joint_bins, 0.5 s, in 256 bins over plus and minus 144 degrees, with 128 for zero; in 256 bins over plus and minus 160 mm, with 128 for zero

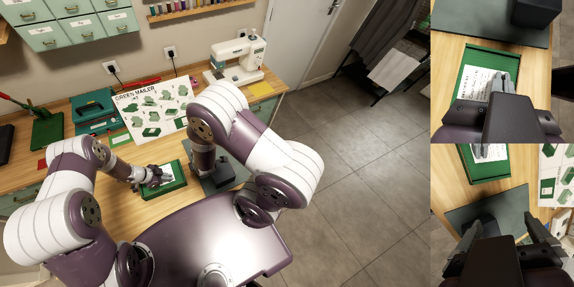R joints -27 -3 61 119 32 -27 -93, 340 -105 184, 49 -2 -87, 87 -3 49, 94. L joints -3 34 59 79 79 37 -165, 373 43 83, -3 -59 -81, -100 3 1, 6. Torso joints 792. Base. Camera 3 -30 874, 48 -23 -84, -43 -90 0

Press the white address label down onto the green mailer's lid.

128 128 128 128 128 128 128 255 130 127 128 129 126 128 128 22 128 128 128 128
